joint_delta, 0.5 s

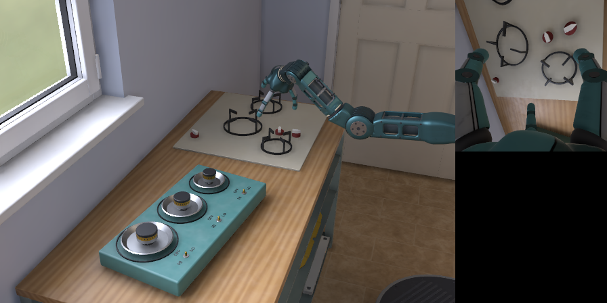R joints -32 75 56 -41 -76 -147, 719 260 185, 44 -9 -89, -87 19 -45, 148, tips 0 -83 153, 72 42 153, -72 42 153. Torso joints 389. Base. Camera -663 1452 1004, 71 -50 -49, -58 -81 -1

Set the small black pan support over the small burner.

R501436537496520518500t500500500i500500500m500500500 B500500500
